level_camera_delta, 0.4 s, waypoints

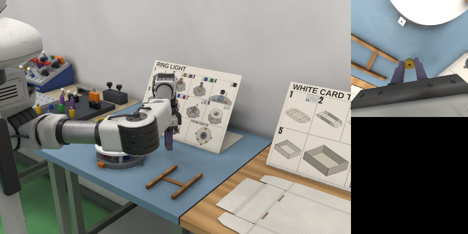R -34 599 1188, 1 100 0, -21 0 98, 26. Base. Camera 668, -1 38 92, 100 2 0

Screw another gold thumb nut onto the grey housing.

R403475479499433500474
